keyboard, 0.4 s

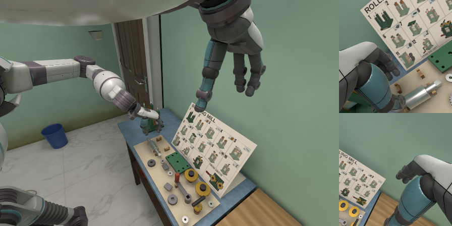R 121 154 302, 0 100 0, 83 0 55, 119, tips 21 -14 152, 30 130 154, 6 130 155. L -106 576 676, 1 100 0, -89 1 -46, 48, tips 22 -24 153, 33 -92 155, 9 -92 155. Camera 721, -1 56 83, 100 1 0

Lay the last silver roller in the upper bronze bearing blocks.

L> d3 f11 s11 k1 q4
